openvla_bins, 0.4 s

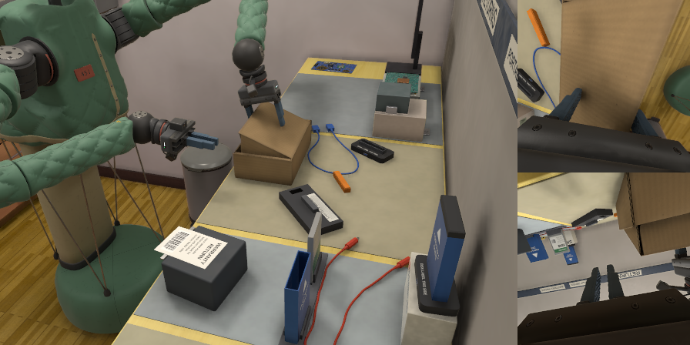R -122 -76 1185, 94 22 -25, 33 -52 79, 14. L 28 -145 1346, 27 86 44, -90 7 42, 77. Base. Camera 711, -4 -84 -54

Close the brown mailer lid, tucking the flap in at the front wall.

119 145 110 102 107 143 31 119 129 132 136 114 144 249 128 128 128
